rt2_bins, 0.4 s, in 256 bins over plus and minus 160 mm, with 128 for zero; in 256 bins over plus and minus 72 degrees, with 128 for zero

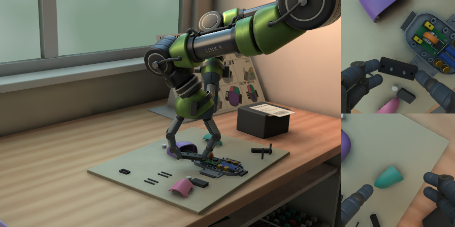R 532 -1 92, 0 0 -100, 52 -86 0, 71, tips 0 -44 146, 12 43 146, -12 43 147. L 439 216 58, 1 1 -100, -85 -53 -1, 47, tips 0 33 145, 12 -33 147, -12 -29 146. Base. Camera -137 1069 457, 58 -77 -29, -79 -61 3

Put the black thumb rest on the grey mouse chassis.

0 128 128 128 128 128 128 111 128 128 128 128 128 128 128 128 128 100 120 117 128 129 101 191 128 128 128 128 128 128 128 128 128 128 128 128
